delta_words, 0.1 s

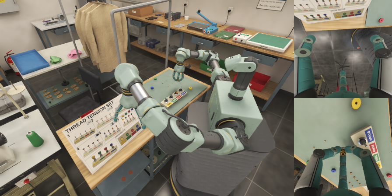R 250 748 1095, -1 100 1, -27 1 -96, 12, tips 0 -14 146, 12 7 146, -13 7 145. L -82 539 487, 0 100 0, 33 0 94, 142, tips 0 82 147, 71 -41 147, -71 -41 147. Base. Camera 1664, -2 66 75, 100 3 0

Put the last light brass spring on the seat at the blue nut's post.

R right 18 up 5 near 54 tipnear 1 close 12t500509496i487493493m511494494 L right 0 tipaway 0 B500500500
